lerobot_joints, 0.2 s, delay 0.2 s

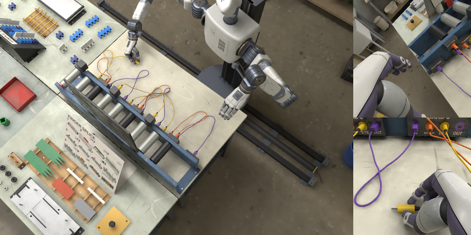R joints 88 85 -105 108 -75 26 -154, 519 -329 14, 3 61 -79, 100 -5 -1, 3, tips 16 34 123, 16 60 124, 7 45 63, -10 43 56, -22 42 51. L joints 129 66 -72 91 91 -110 26, 451 399 417, 0 0 -100, -100 0 0, 96, tips 15 12 123, 21 -106 124, 4 -106 125, -13 -107 122, -28 -104 102. Torso joints 574. Base. Camera 1033 758 1880, -22 -31 -93, -76 65 -3
{"right_j1.pos": 88.4, "right_j2.pos": 84.8, "right_j3.pos": -104.9, "right_j4.pos": 108.4, "right_j5.pos": -74.8, "right_j6.pos": 26.2, "right_j7.pos": -154.1, "right_grip.pos": 3, "right_thumb_x.pos": 16.0, "right_thumb_y.pos": 34.2, "right_thumb_z.pos": 123.4, "right_index_x.pos": 15.8, "right_index_y.pos": 60.1, "right_index_z.pos": 124.2, "right_middle_x.pos": 6.8, "right_middle_y.pos": 44.8, "right_middle_z.pos": 63.2, "right_ring_x.pos": -10.2, "right_ring_y.pos": 43.1, "right_ring_z.pos": 56.2, "right_little_x.pos": -21.8, "right_little_y.pos": 41.6, "right_little_z.pos": 51.2, "left_j1.pos": 128.8, "left_j2.pos": 65.9, "left_j3.pos": -72.0, "left_j4.pos": 91.5, "left_j5.pos": 91.3, "left_j6.pos": -109.7, "left_j7.pos": 26.0, "left_grip.pos": 100, "left_thumb_x.pos": 15.1, "left_thumb_y.pos": 12.0, "left_thumb_z.pos": 123.1, "left_index_x.pos": 21.1, "left_index_y.pos": -105.7, "left_index_z.pos": 124.2, "left_middle_x.pos": 4.0, "left_middle_y.pos": -106.2, "left_middle_z.pos": 125.3, "left_ring_x.pos": -12.5, "left_ring_y.pos": -106.9, "left_ring_z.pos": 121.5, "left_little_x.pos": -28.1, "left_little_y.pos": -104.4, "left_little_z.pos": 102.2, "t1.pos": 574.4, "forward.pos": 0.0, "left.pos": 0.0, "turn_left.pos": 0.0}

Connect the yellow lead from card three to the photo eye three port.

{"right_j1.pos": 87.9, "right_j2.pos": 85.1, "right_j3.pos": -105.0, "right_j4.pos": 116.3, "right_j5.pos": -120.3, "right_j6.pos": 26.9, "right_j7.pos": -99.4, "right_grip.pos": 0, "right_thumb_x.pos": 15.1, "right_thumb_y.pos": 37.2, "right_thumb_z.pos": 122.4, "right_index_x.pos": 15.9, "right_index_y.pos": 56.6, "right_index_z.pos": 123.2, "right_middle_x.pos": 6.7, "right_middle_y.pos": 44.8, "right_middle_z.pos": 63.7, "right_ring_x.pos": -10.2, "right_ring_y.pos": 42.1, "right_ring_z.pos": 57.1, "right_little_x.pos": -21.8, "right_little_y.pos": 41.6, "right_little_z.pos": 52.2, "left_j1.pos": 128.8, "left_j2.pos": 65.9, "left_j3.pos": -72.0, "left_j4.pos": 91.5, "left_j5.pos": 91.3, "left_j6.pos": -109.7, "left_j7.pos": 26.0, "left_grip.pos": 100, "left_thumb_x.pos": 15.1, "left_thumb_y.pos": 12.0, "left_thumb_z.pos": 123.1, "left_index_x.pos": 21.1, "left_index_y.pos": -105.7, "left_index_z.pos": 124.2, "left_middle_x.pos": 4.0, "left_middle_y.pos": -106.2, "left_middle_z.pos": 125.3, "left_ring_x.pos": -12.5, "left_ring_y.pos": -106.9, "left_ring_z.pos": 121.5, "left_little_x.pos": -28.1, "left_little_y.pos": -104.4, "left_little_z.pos": 102.2, "t1.pos": 574.5, "forward.pos": 0.0, "left.pos": 0.0, "turn_left.pos": 0.0}
